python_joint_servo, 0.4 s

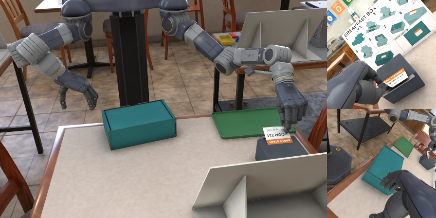R joints 29 91 -67 50 108 -106 -71, 545 -176 907, -7 -13 -99, -21 97 -11, 68, tips 15 5 125, 21 88 125, 4 89 125, -12 89 122, -28 91 109. L joints 41 70 -30 45 -133 61 159, 711 466 855, 24 0 -97, -97 0 -24, 0, tips 16 -48 121, 16 -56 125, 7 -45 63, -10 -43 57, -22 -42 51. Torso joints 410. Base. Camera 1527 30 1428, -86 7 -50, 10 99 -4
right.servo_j([0.503, 1.586, -1.173, 0.881, 1.891, -1.850, -1.238])
right.gripper.move(0.068)
right.move_thumb(0.015, 0.005, 0.125)
right.move_index(0.021, 0.088, 0.125)
right.move_middle(0.004, 0.089, 0.125)
right.move_ring(-0.012, 0.089, 0.122)
right.move_little(-0.028, 0.091, 0.109)
left.servo_j([0.717, 1.228, -0.521, 0.779, -2.320, 1.067, 2.778])
left.gripper.move(0.000)
left.move_thumb(0.016, -0.048, 0.121)
left.move_index(0.016, -0.056, 0.125)
left.move_middle(0.007, -0.045, 0.063)
left.move_ring(-0.010, -0.043, 0.057)
left.move_little(-0.022, -0.042, 0.051)
torso.move(0.410)
base.move(0.000, 0.000, 0.000)

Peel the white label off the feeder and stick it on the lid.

right.move_little(-0.028, 0.090, 0.109)
left.servo_j([0.695, 1.276, -0.518, 0.726, -2.315, 1.068, 2.776])
left.move_thumb(0.021, -0.075, 0.105)
left.move_index(0.023, -0.024, 0.106)
left.move_little(-0.021, -0.041, 0.052)
